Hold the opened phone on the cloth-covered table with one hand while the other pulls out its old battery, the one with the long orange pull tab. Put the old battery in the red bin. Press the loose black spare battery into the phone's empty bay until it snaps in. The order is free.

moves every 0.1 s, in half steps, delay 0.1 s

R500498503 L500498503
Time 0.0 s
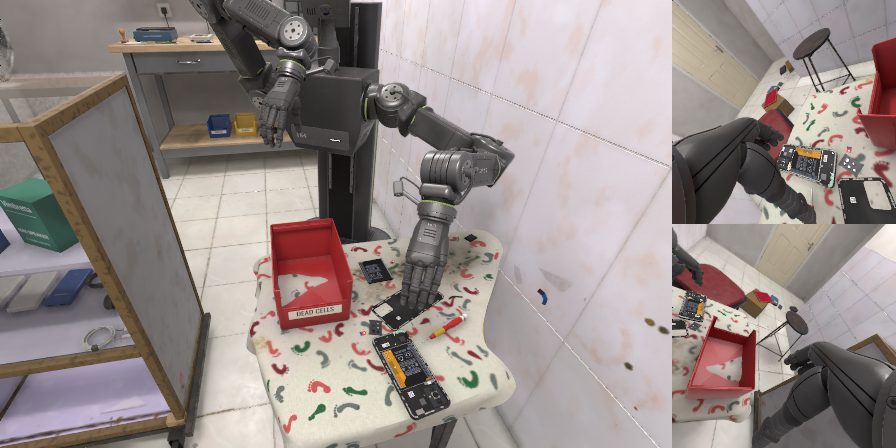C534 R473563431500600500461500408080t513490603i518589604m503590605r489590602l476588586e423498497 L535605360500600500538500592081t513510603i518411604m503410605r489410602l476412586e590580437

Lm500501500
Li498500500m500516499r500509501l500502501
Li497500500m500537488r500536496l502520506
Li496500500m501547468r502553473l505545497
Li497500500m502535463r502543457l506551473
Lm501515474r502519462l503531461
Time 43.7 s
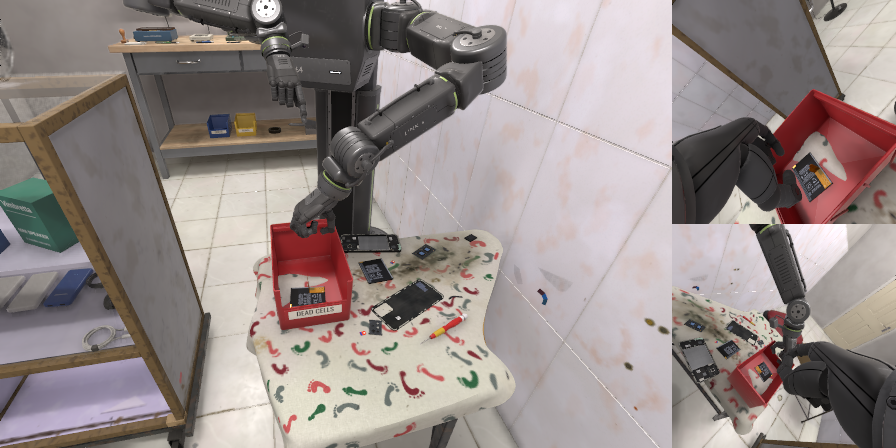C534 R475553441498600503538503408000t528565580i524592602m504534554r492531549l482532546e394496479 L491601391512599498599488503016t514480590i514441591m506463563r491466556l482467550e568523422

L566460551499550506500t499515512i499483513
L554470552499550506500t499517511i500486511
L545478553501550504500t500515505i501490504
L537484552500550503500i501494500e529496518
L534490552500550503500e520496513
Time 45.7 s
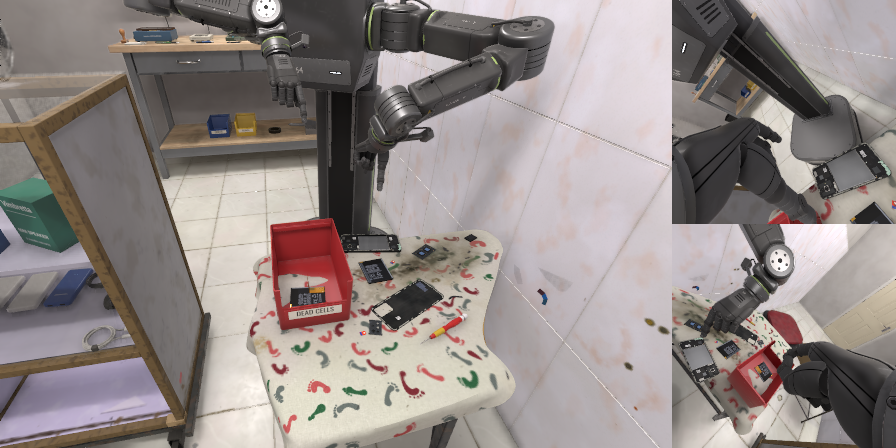C534 R475553441497600503538503408000t528565580i524592602m504534554r492531549l482532546e394496479 L522588430491599495522497403061t513511603i513411604m506463563r491466556l482467550e592520437

L512494523500522500500e499490498
Le498490497
L502498506
hold
hold
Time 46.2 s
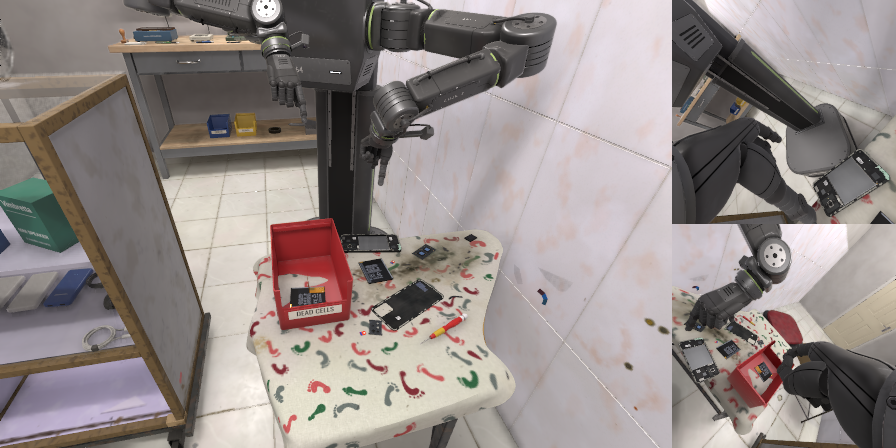C534 R475553441498600503538503408000t528565580i524592602m504534554r492531549l482532546e394496479 L524587434490599496508496400061t513511603i513411604m506463563r491466556l482467550e593519437

hold
hold
hold
L498500504
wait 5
Li501500500m499500508r500501503
Li503499500m498491527r500502517l501503509
Li504499500m498466539r498484540l499495530
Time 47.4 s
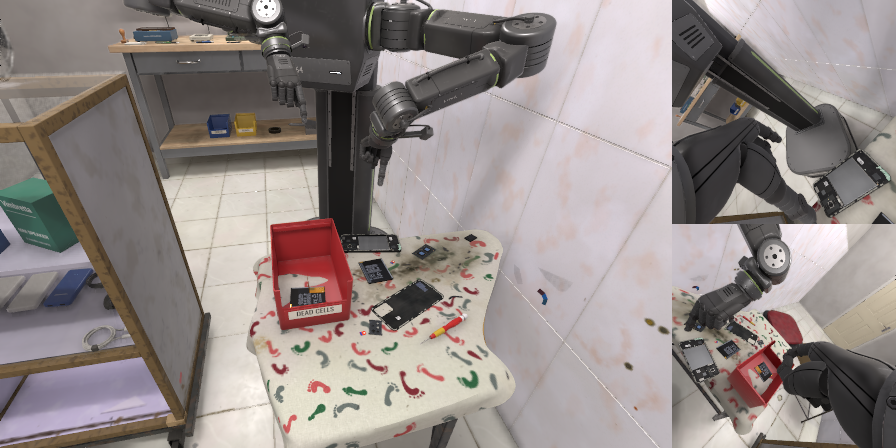C534 R475553441497600503538503408000t528565580i524592602m504534554r492531549l482532546e394496479 L524587435490599496508497400061t513511603i513411604m506463563r491466556l482467550e593519437

Lm499455532r498455543l496468539
Li502500500m500459515r498444526l491446525
Lm500476502r500464507l494452506
Lm500489499r500483498l499476496
Lr500493499l501492496
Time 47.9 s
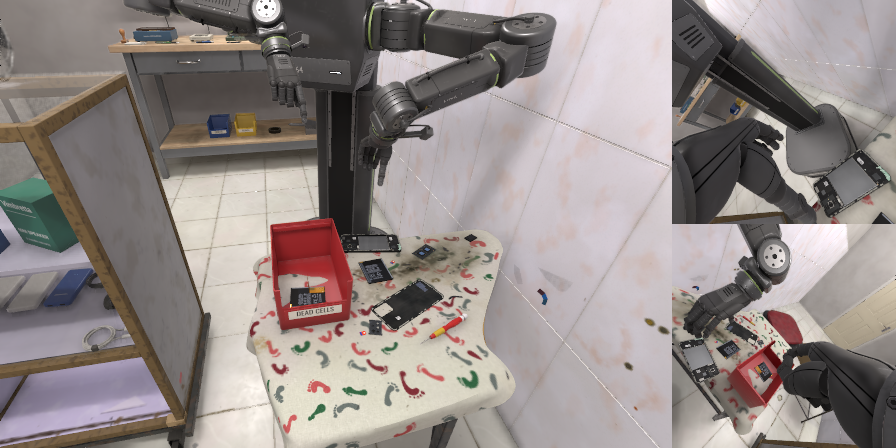C534 R475553441497600503538503408000t528565580i524592602m504534554r492531549l482532546e394496479 L524587435490599496508497400081t513511603i517411604m503415606r489417604l475421590e593519437

R500502503 L500500503r500495499l501497498
R500508503e500512500 L500508503l500497498e500512500
R500522503e498524501 L500522503e500526500
R500536503e498540501 L500538503e499542498
R498550501e498554501 L498550501e499554498
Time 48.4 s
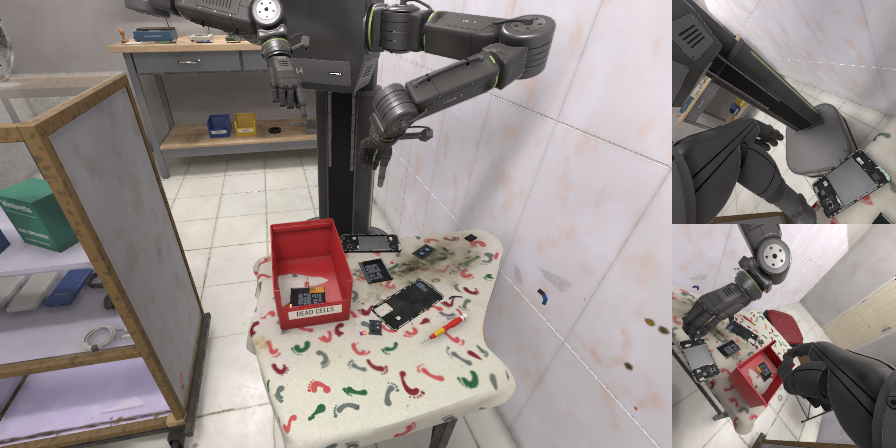C534 R475555441497600503538503408000t528565580i524592602m504534554r492531549l482532546e394498478 L524589435490599496508497400081t513511603i518411604m503411605r489410602l477415587e593521437

R498564501e499564498 L498562501e498562497
R500572503e499570498 L498570501e496566498
R500570503e499568498 L500570503e496564498
R500564503e499564498 L500564503e499562498
R500558503e500560500 L500558503e499558498
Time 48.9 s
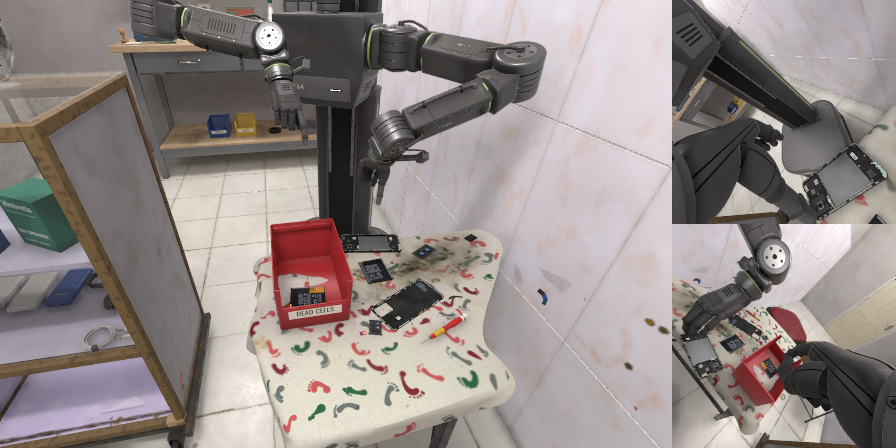C534 R475568441498600502538503408000t528565580i524592602m504534554r492531549l482532546e394510478 L524602435490599496508497400081t513511603i518411604m503411605r489410602l477415587e592533437

R500556503e498558501 L498554501e499558498
R500558503e498560501 L498558501e499560498
R500560503e498562501 L498560501e499560498
R498560501e498562501 L500560503e499562498
R498558501e498560501 L501556502e500560500
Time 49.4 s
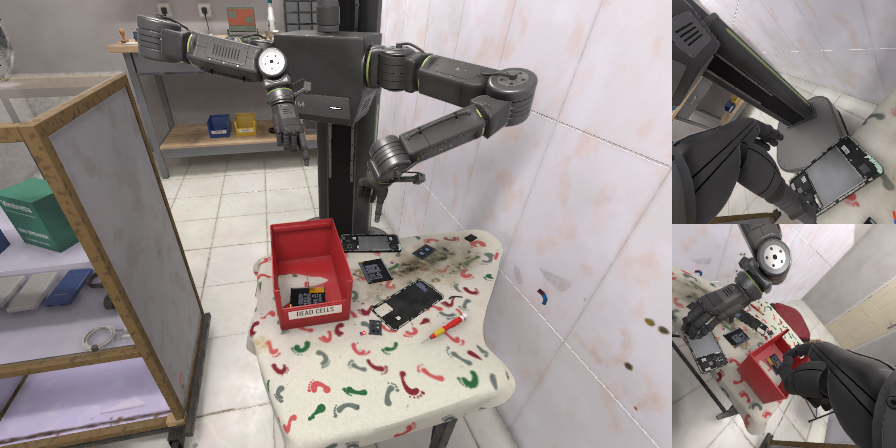C534 R475580441498600502538503408000t528565580i524592602m504534554r492531549l482532546e394522478 L524614435490599496508497400081t513511603i518411604m503411605r489410602l477415587e592545437

R498558501e498560501 L501558502e500560500
R500558503e498560501 L500558503e499560498
R500554503e498558501 L498554501e500560500
R500544503e500550503 L498542501e500554500
R500528503e500534503 L498528501e501538502
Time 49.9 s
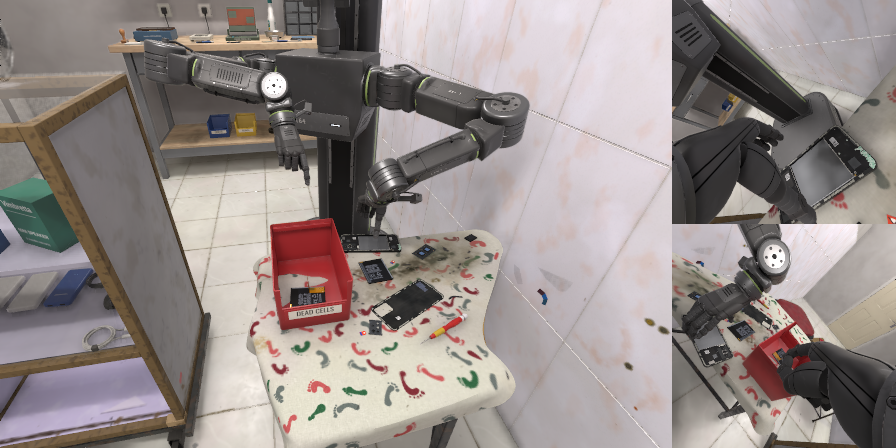C534 R475592441498600503538503408000t528565580i524592602m504534554r492531549l482532546e394534478 L524626435490599496508497400081t513511603i518411604m503411605r489410602l477415587e592557437

hold
hold
hold
L500514500500504500500t500498500i500502501m500502500r500502500l500499499
L500526500500508500500t500498501e485500486
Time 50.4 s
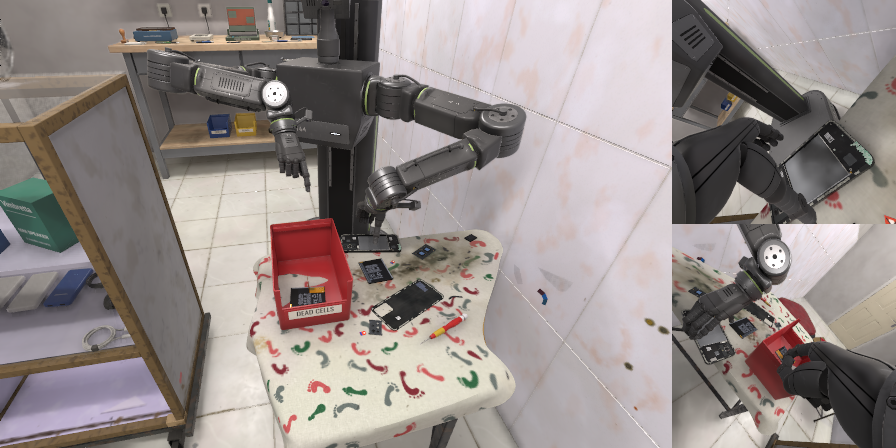C534 R475596441497600502538503408000t528565580i524592602m504534554r492531549l482532546e394538479 L524630435490599496508497400081t513511603i518411604m503411605r489410602l477415587e593562437

L499536498500510500500e478500481
L499538498500510500500
L500534500
L501528502
L500518503
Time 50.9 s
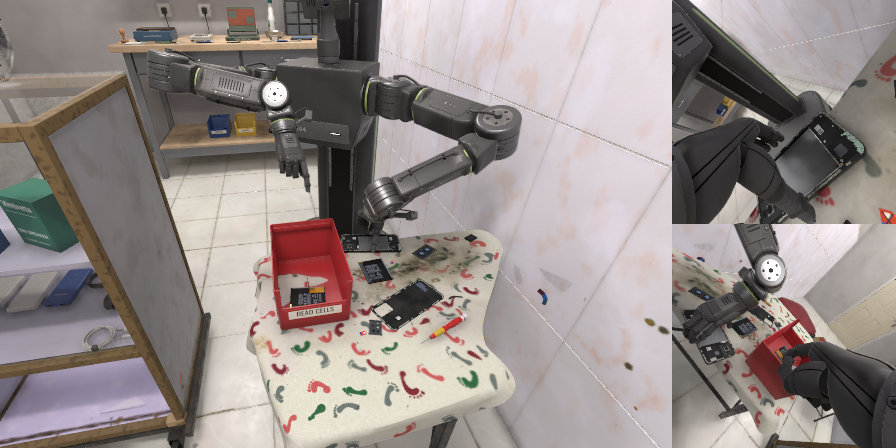C534 R475596441497600503538503408000t528565580i524592602m504534554r492531549l482532546e394539479 L524636434489599497503497400081t513509604i518412605m503412605r490412602l477416588e590562434

hold
L498502501
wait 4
L500500503
L500502503
L500504503
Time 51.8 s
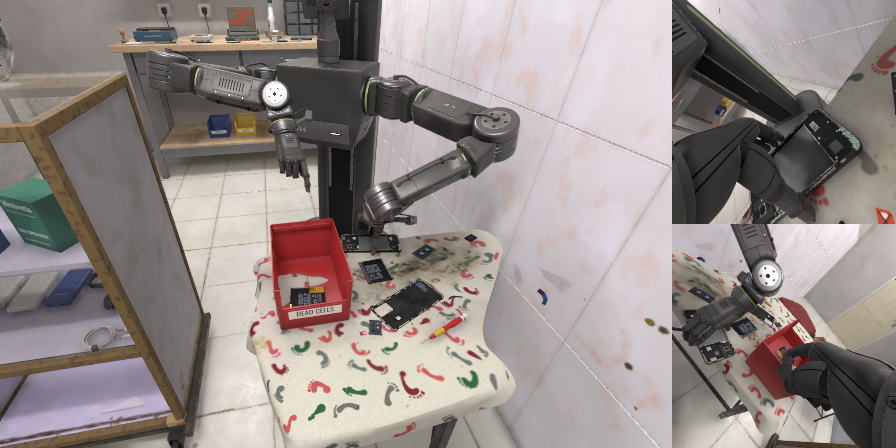C534 R475596441497600503538503408000t528565580i524592602m504534554r492531549l482532546e394539479 L524639434489599497502497400081t513509604i518413605m503412605r490412602l477416588e589563434

L500506500
L500506500
L498506501
L498506501
L498498501
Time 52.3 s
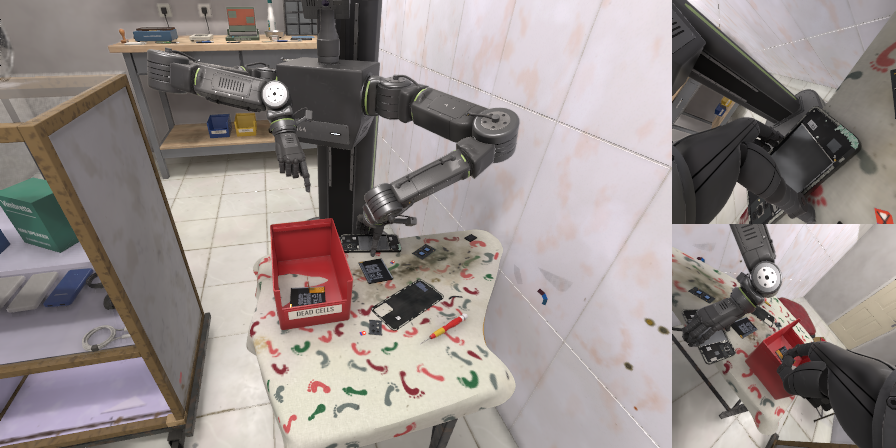C534 R475596441497600502538503408000t528565580i524592602m504534554r492531549l482532546e394539479 L524640434489599497502497400081t513509604i518413605m503412605r490412602l477416588e589564434

hold
hold
hold
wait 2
Lt500495501i500503501m500504501r500503500l499504502
Lt500493501i500505501m500506501r500505500l499505503
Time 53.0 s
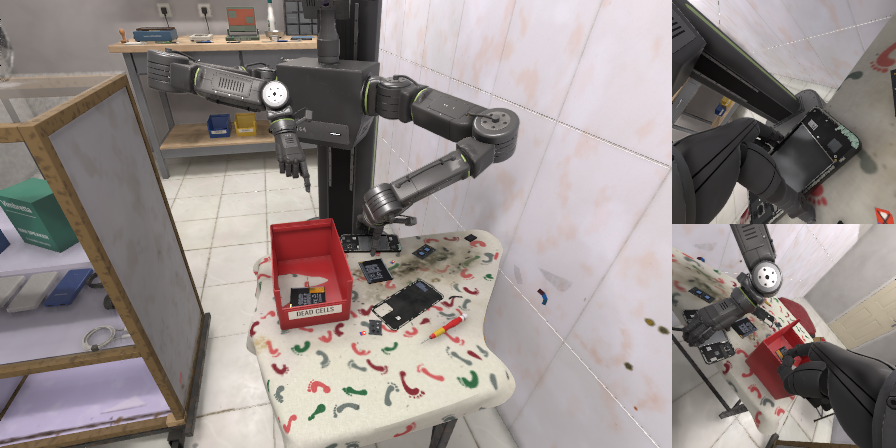C534 R475596441497600503538503408000t528565580i524592602m504534554r492531549l482532546e394539479 L524639434489599497502497400081t513508604i518413605m503413605r490412602l477416588e589564434

Lm500505500r500505500l500505502
Lt500494500i500498499m500504499r500505500l500504502
Lt500494500m500504499r500505500l500504501
Lt500497501i501500500m500501500r500505500
L500500503t500488501i500508501m500503500r500502500l500498499
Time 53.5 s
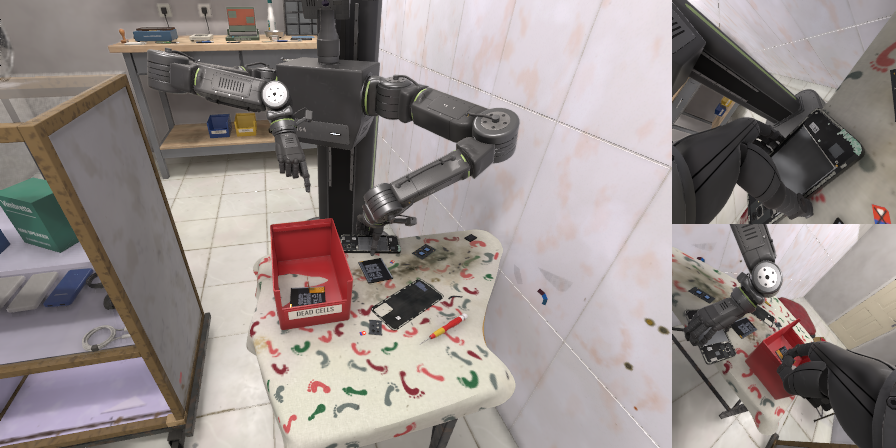C534 R475596441497600503538503408000t528565580i524592602m504534554r492531549l482532546e394539479 L524639434489599496502497400075t513504604i518414605m503419605r490419602l477424591e589564434

Lt501479501i500513501m500506500r500503500
L500502503t501474500i499513501m500507500r500504501
Lt501474500m500507500l499497499
Lm500507500
Lr500503500
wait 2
L500498503
L500496503
L500494503
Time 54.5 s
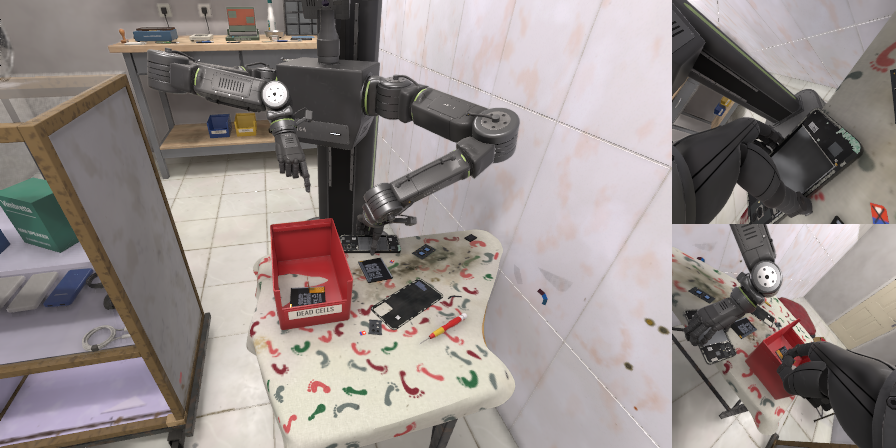C534 R475596441497600503538503408000t528565580i524592602m504534554r492531549l482532546e394539479 L524639434489599496502496400070t513503604i517420606m503420605r489419602l477425592e589564434

L500492503
L498490501
L498486501
L500484500
L500484500
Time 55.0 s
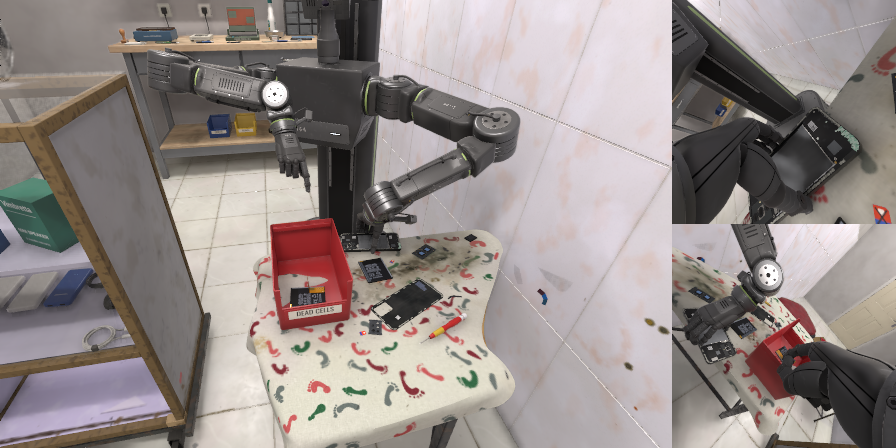C534 R475596441497600503538503408000t528565580i524592602m504534554r492531549l482532546e394539479 L524638434489599497502497400070t514502604i517420606m503419605r489419602l477424592e589563434

L500488500
hold
L500496503
hold
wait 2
L508492487500492500500
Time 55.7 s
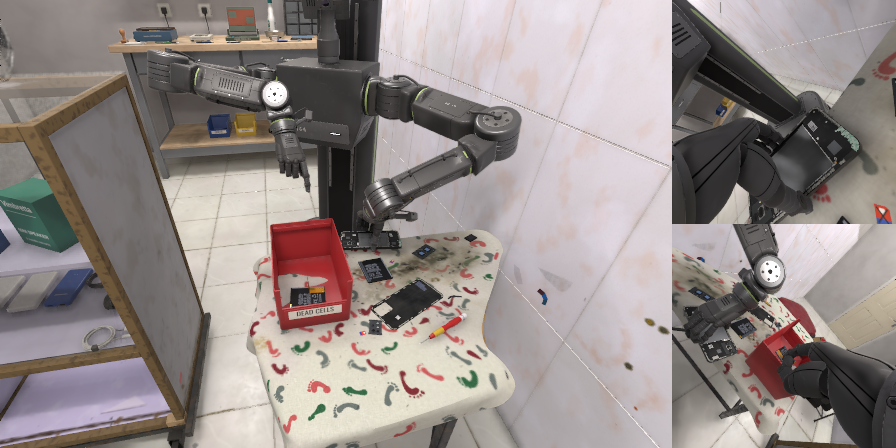C534 R475596441497600503538503408000t528565580i524592602m504534554r492531549l482532546e394539479 L524636434489599497502497400070t514502604i517420606m503419605r489419602l477424591e590563435

L517488472500482500500
L525484454500472500500
L529484443499464498500
L528486434499458498500
L523488430499456498500
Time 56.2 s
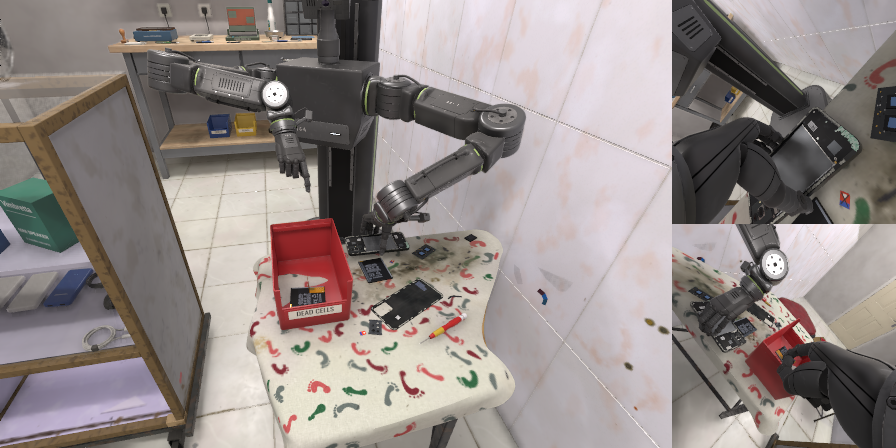C534 R475596441497600503538503408000t528565580i524592602m504534554r492531549l482532546e394539479 L528634426490599495518497402070t514502604i517420606m503419605r489419602l477424591e593562437

L519492428500456500500
L514494429500456500500
L513496430500456500500
L514496432497456500500
L514498432497456500500
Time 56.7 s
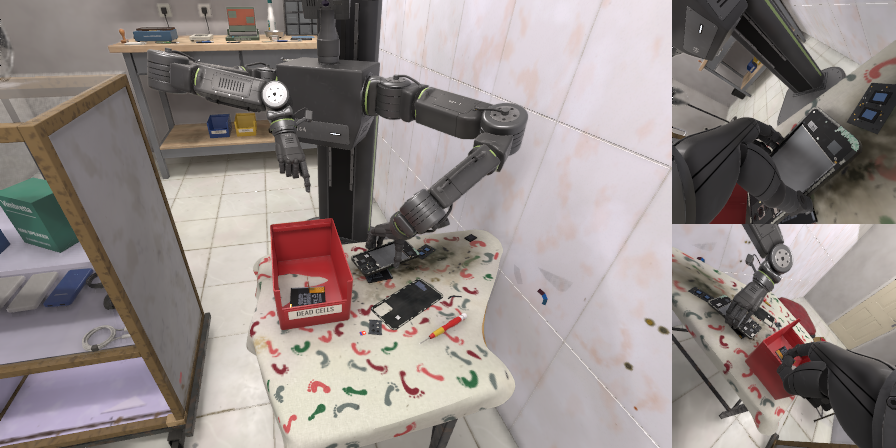C534 R475596441497600503538503408000t528565580i524592602m504534554r492531549l482532546e394539479 L532633413492599493545498411070t514502604i517420606m503419605r489419602l477424591e594562439

L514496432497456500500e494494492
L513496430499456498500
L513496430499456498500
L511496429500456500500
L511496429498456501500
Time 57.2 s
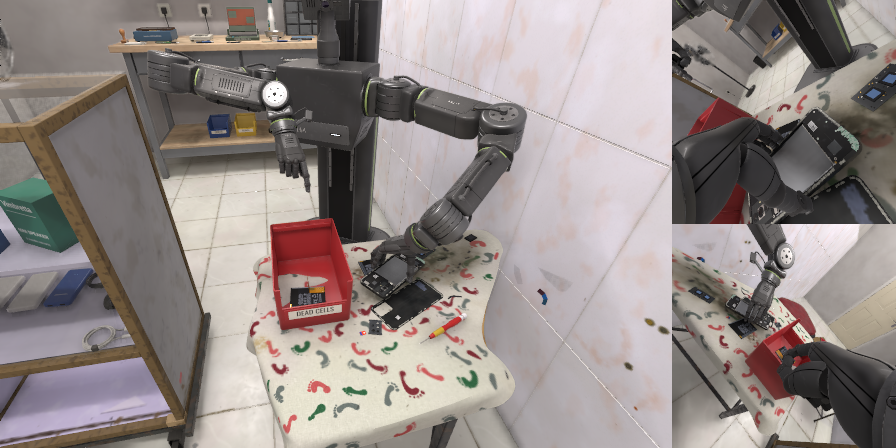C534 R475596441497600502538503408000t528565580i524592602m504534554r492531549l482532546e394539479 L535633397496599491572497431070t514502604i517420606m503419605r489419602l477424591e593561437

L507498427498456501500
L505498426497456500500
L498498424498456501500
L493498425498456501500
L491498424498454501500
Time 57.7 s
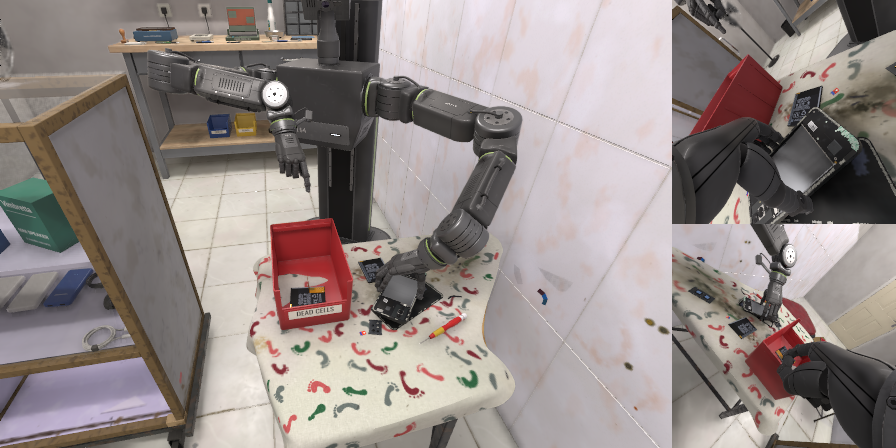C534 R475596441497600502538503408000t528565580i524592602m504534554r492531549l482532546e394539479 L536633381498599490590498457070t514502604i517420606m503419605r489419602l477424591e590562434

L489498423498456501500e464504475
L489496423498456501500e459500473
L489498423498456501500
L488498424498456501500
L488498424498456501500
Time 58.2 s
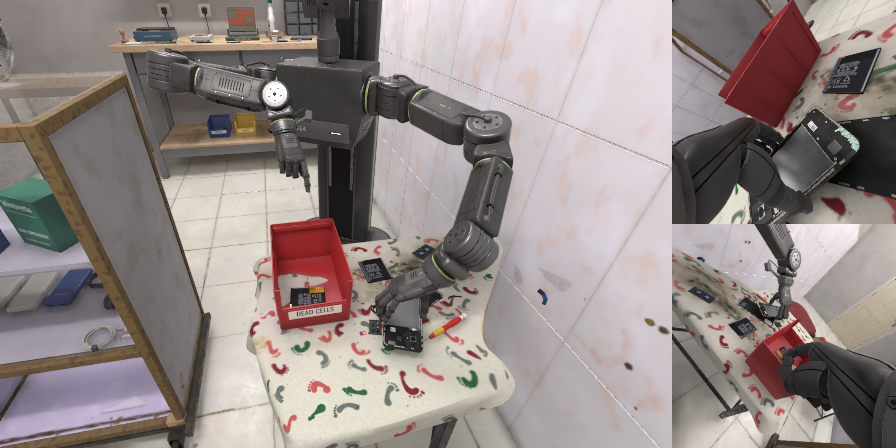C534 R475596441497600503538503408000t528565580i524592602m504534554r492531549l482532546e394538478 L534633367500599490599499484070t514502604i517420606m503419605r489419602l477424591e582563429

L487498422498456501500
L487498422498456501500
L488500424498456501500
L487500427498458501500
L491506432497464502500
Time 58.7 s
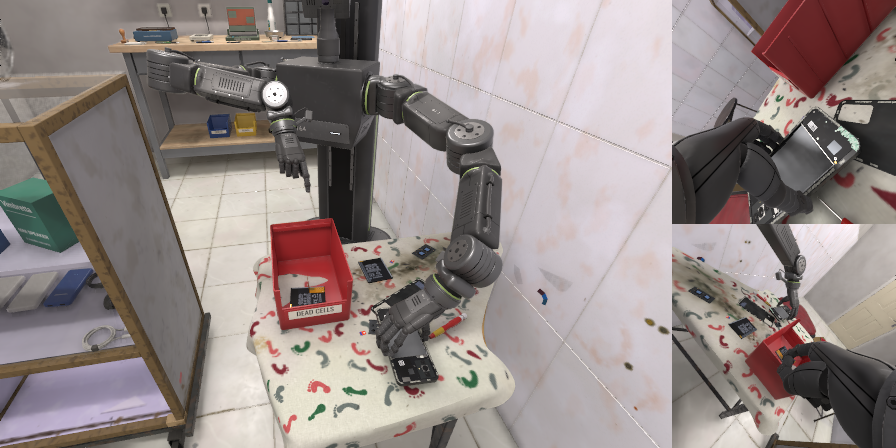C534 R475596441497600503538503408000t528565580i524592602m504534554r492531549l482532546e394538478 L532633349502600490598500518070t514502604i517420606m503419605r489419602l477424591e572566424

L493514440497472502500
L497520457496482505500
L498524477
L500518493498498504500
hold
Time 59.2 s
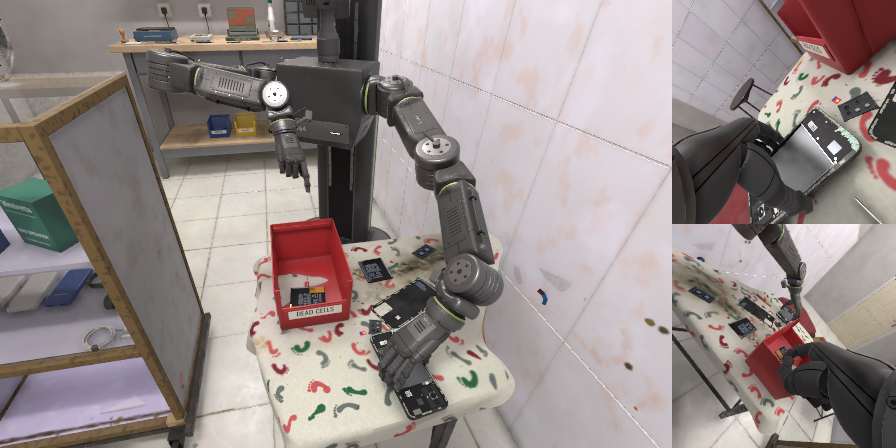C534 R475596441497600503538503408000t528565580i524592602m504534554r492531549l482532546e394538478 L531637338501599489594503534070t514502604i517420606m503419605r489419602l477424591e555573420

hold
hold
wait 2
L499498506
L499500506
L499502506
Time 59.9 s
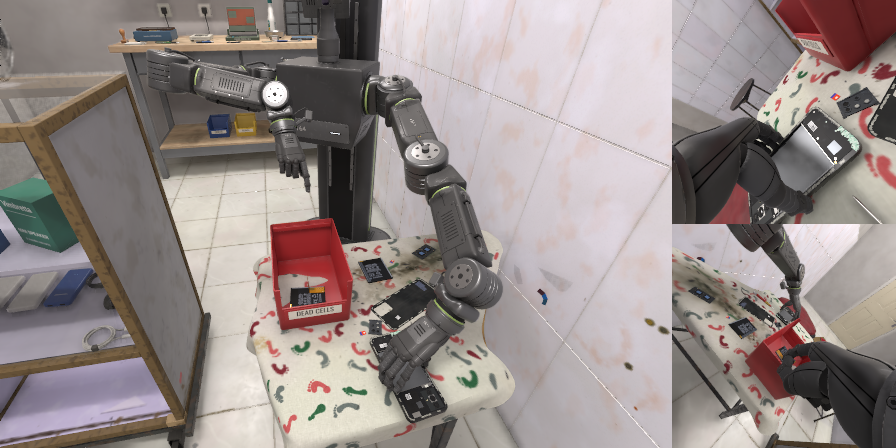C534 R475596441497600503538503408000t528565580i524592602m504534554r492531549l482532546e394538478 L531638338500599489594504533070t514502604i517420606m503419605r489419602l477424591e549576419

L499502506
L499502506
L499504506
L499496506
hold
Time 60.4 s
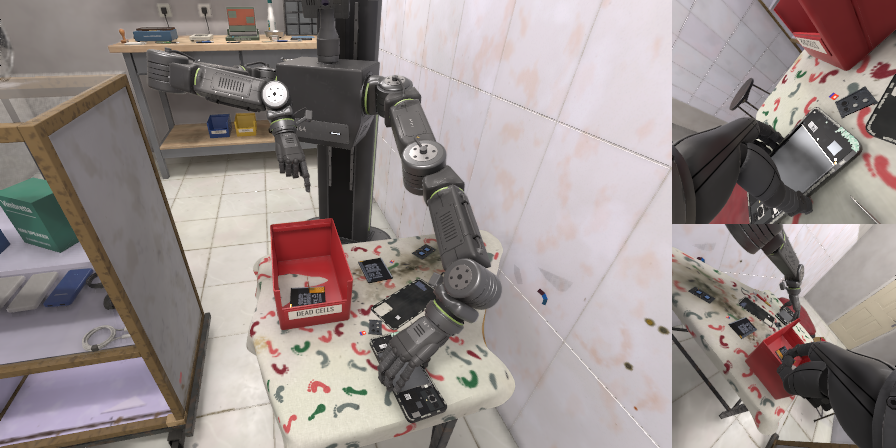C534 R475596441497600502538503408000t528565580i524592602m504534554r492531549l482532546e394538478 L531639339500599489594503533070t513502604i517420606m503419605r489419602l477424591e548577420

hold
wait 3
Li500511501
Lt500481501i500508501m500505500r501502501l500497499
Lt500494502i500500501m500499501r501497501l500493497e513498500
Lt499506500i500494500m500493501r501496500l500490496
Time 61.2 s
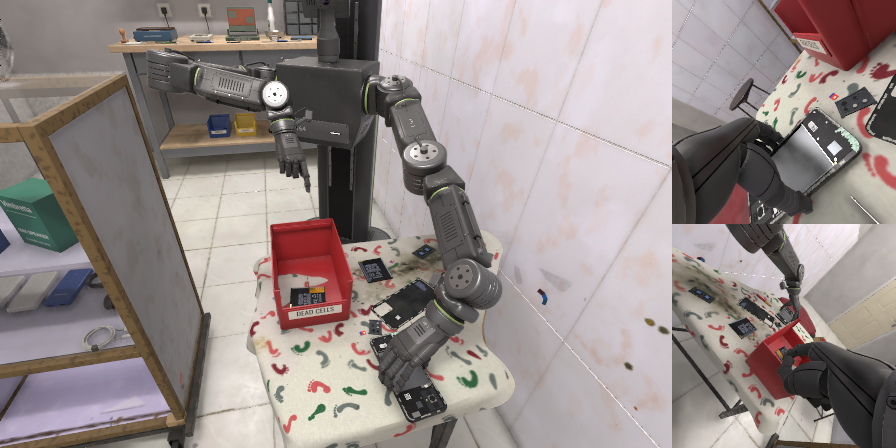C534 R475596441497600503538503408000t528565580i524592602m504534554r492531549l482532546e394538478 L531639339500599489594504533070t513502604i517419606m503419605r489419602l477424591e548576420

Lt499508499i500493499m500493500r500494500l500491496
Lt500509497i500494498r500495500
Lt500506498i500498499
Lt500502500
hold
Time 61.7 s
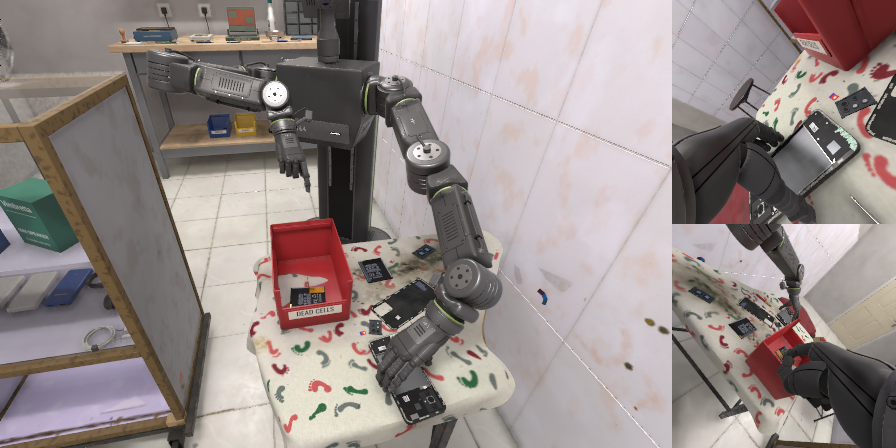C534 R475596441497600503538503408000t528565580i524592602m504534554r492531549l482532546e394538478 L531639339500599489594504533081t513510603i517413605m503411605r490411603l477414587e550576420

hold
hold
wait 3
R500492503e500494500 L498490504e500494500
R500478503e500480500 L498476504e500480500
R500458503e498464501 L500456503e513460500
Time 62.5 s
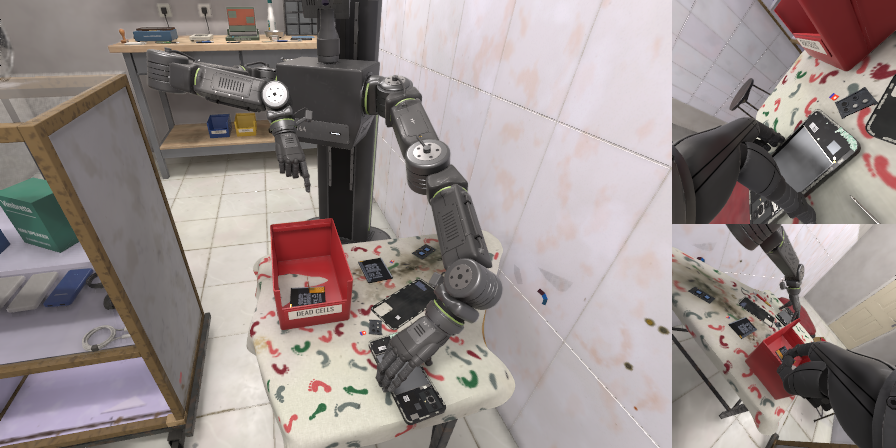C534 R475596441497600503538503408000t528565580i524592602m504534554r492531549l482532546e394538478 L531638339500599489594504533081t512510603i517415605m503411605r490411603l477414587e550576420

R500446503e498454501 L499444506e527446502
R498444501e498450501 L499440506e527444502
R498450501e500454500 L499446506e514450502
R498456501e499458498 L501452504e501458502
R498456501e499458498 L499454506e496458501
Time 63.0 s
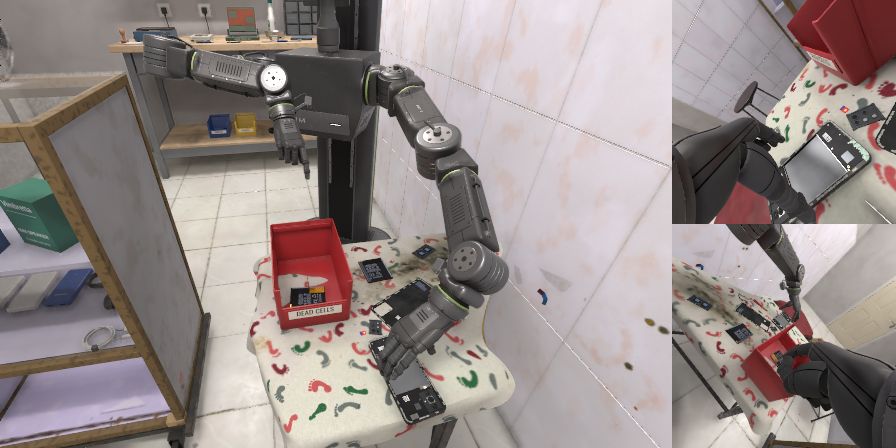C534 R475586441497600502539503408000t528565580i524592602m504534554r492531549l482532546e394529479 L531629338500599489594504533081t512510603i517415606m503411605r490411603l477414587e554566420

R500452503e499454498 L499452506e493456500
R500452503e499452498 L499450506e490454500
R500460503e499458496 L499458506e466464498
Re502472496
hold
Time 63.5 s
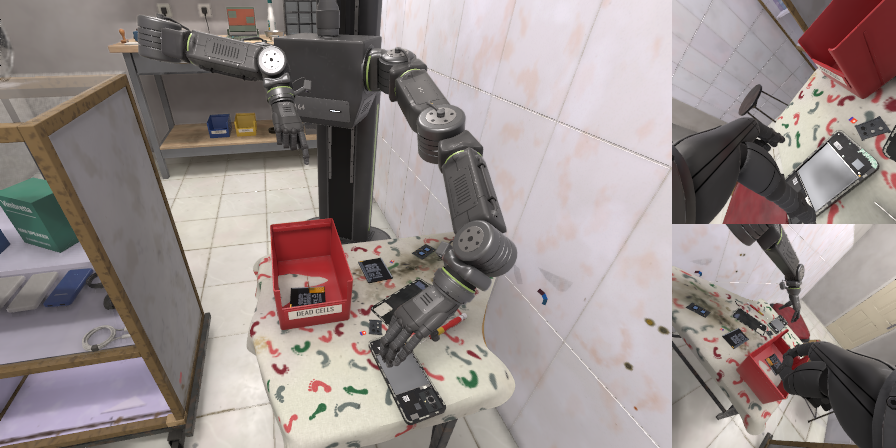C534 R475577441497600502538503408000t528565580i524592602m504534554r492531549l482532546e394520479 L531620338500599489594504533081t512510603i517415606m503411605r490411603l477414587e553557420

hold
hold
hold
hold
L498496504m500502500
Li499496499m500518499r500506501l500501500e501498502
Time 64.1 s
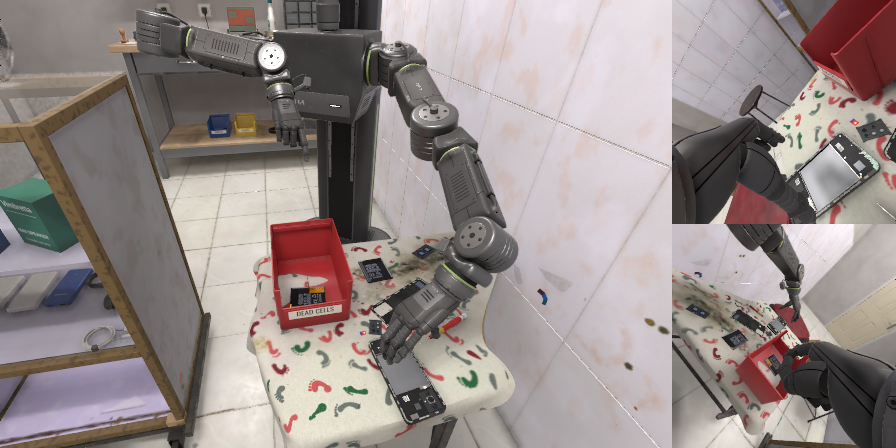C534 R475576441497600503538503408000t528565580i524592602m504534554r492531549l482532546e394518478 L531619339500599489594504533081t512510603i517415606m503411605r490411603l477414587e550556420

Li497496499m501537487r500534495l501519505
Li496497499m502545468r501553472l504544496
Lm502533464r502544457l506550472
Lm501514474r502520463l503531459
Lr501503482l502509471
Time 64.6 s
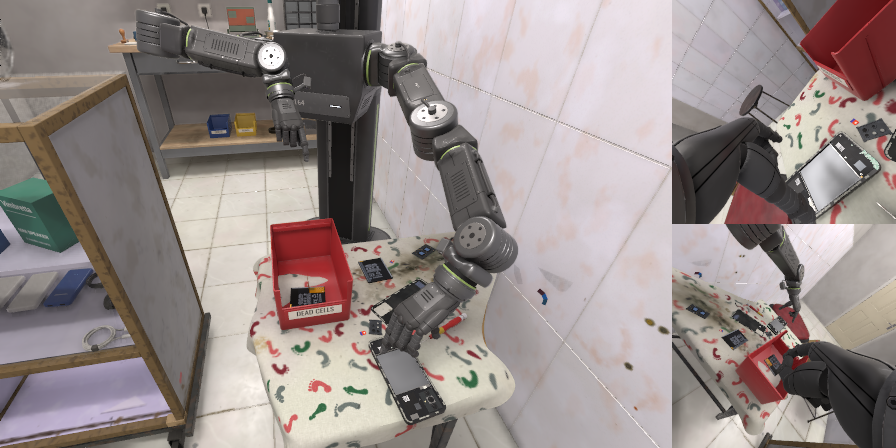C534 R475576441497600503538503408000t528565580i524592602m504534554r492531549l482532546e394518478 L531619338500599489594504533062t512510603i514412604m504460577r491463577l481459582e550556420

Lm500501495l500499487
Lm500500496r500500496l500499496
L500498513500504500500r500499497
L499498526502512499500
L501500542502524499500r500500499e562492513
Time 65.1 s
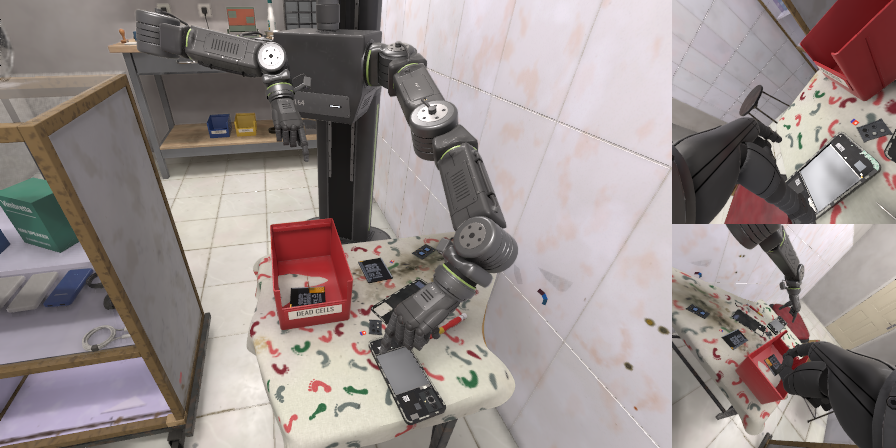C534 R475576441497600503538503408000t528565580i524592602m504534554r492531549l482532546e394518478 L531619339500599489594504533060t512510603i513411604m505463563r492466557l482467551e551556420

L501500557502534499500
L501500567503542498500
L501500572503548498500
L501502577505550496500
L501504577505552496500
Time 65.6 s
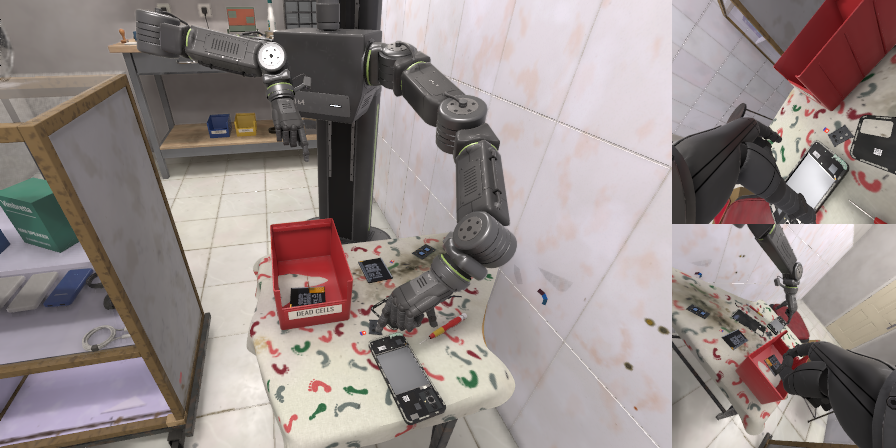C534 R475576441498600503538503408000t528565580i524592602m504534554r492531549l482532546e394518478 L531619349499600491599502511060t512510603i513411604m505463562r492466556l482467550e565553422

L501504577506552498500
L499504576506552498500
L499504576506552498500e518492507
L499504576506552498500e515486504
L502504576506552498500
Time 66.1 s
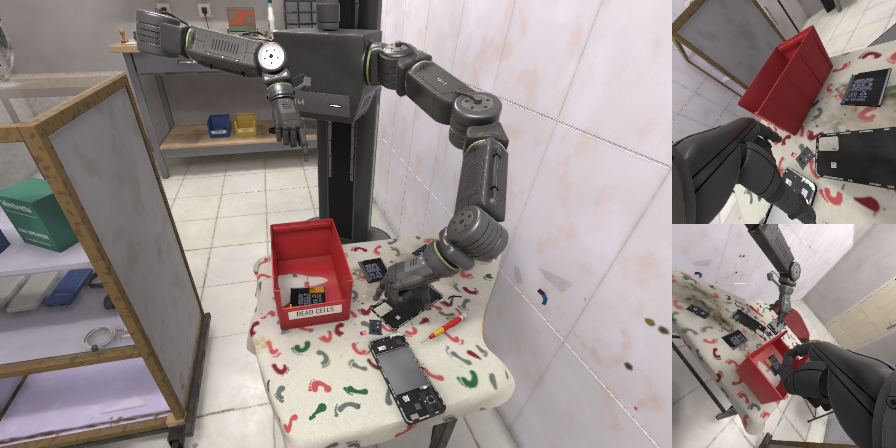C534 R475576441498600503538503408000t528565580i524592602m504534554r492531549l482532546e394518478 L532621364498600494597500475060t512510603i513411604m505463562r492466556l482467550e572553425

L501504577508552497500
L499504576505550496500
L498506577505550496500
L495508576505552496500
L491512577506552498500e503496500
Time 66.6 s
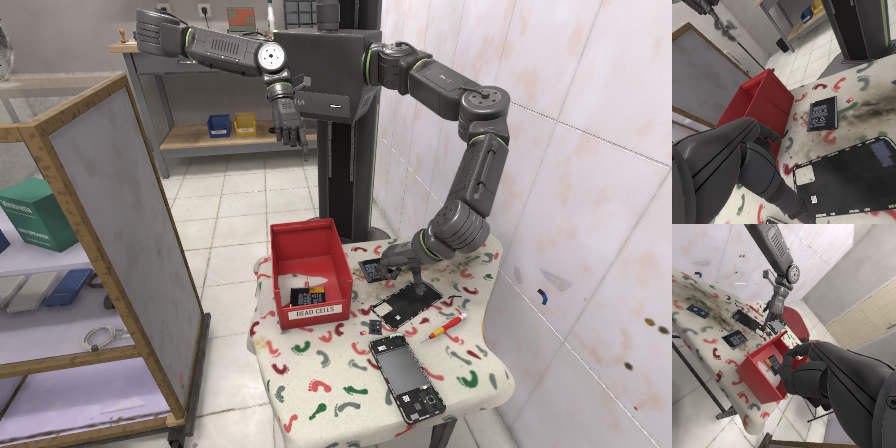C534 R475576441497600503538503408000t528565580i524592602m504534554r492531549l482532546e394518478 L532622379499600497582499442060t512510603i513411604m505463562r492466556l482467550e577550427

L485516576504552499500e498494497
L481518574503552500500e492488493
L477520572502550499500e484486489
L476520571502550499500e480482487
L477520565502546499500e478488487
